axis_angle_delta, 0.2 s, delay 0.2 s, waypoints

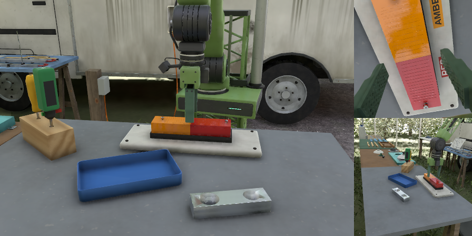R 674 91 86, 1 0 -100, -98 -18 -1, 75. Base. Camera 1455 323 383, -88 -31 -35, -33 94 -1

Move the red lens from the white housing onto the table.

position: 0.0 0.0 -3.2; rotation: -0.14 0.46 -0.88 0.5
base: 0.0 0.0 0.0
